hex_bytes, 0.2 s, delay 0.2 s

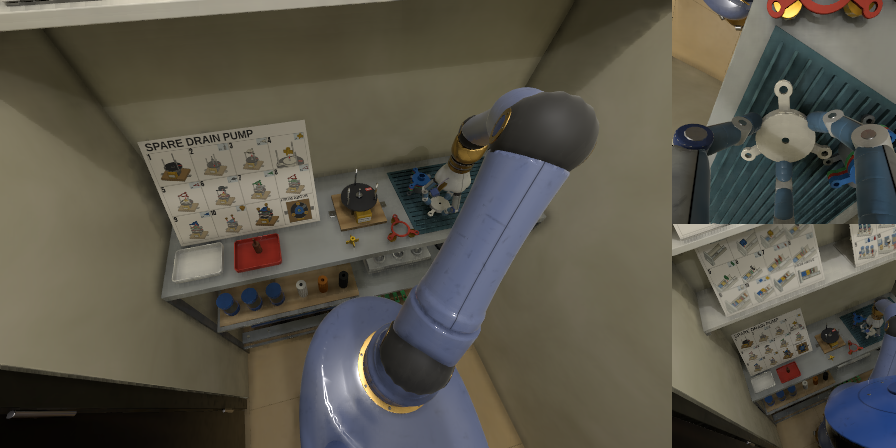R 318 611 511, 0 100 0, -22 0 98, 50, tips 0 -32 146, 29 16 146, -30 17 146. Base. Head -11 55. Camera 675, 0 82 58, 100 0 0

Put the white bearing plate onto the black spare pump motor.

9D589F633800800800C07800800800800800800800800800800800800800800
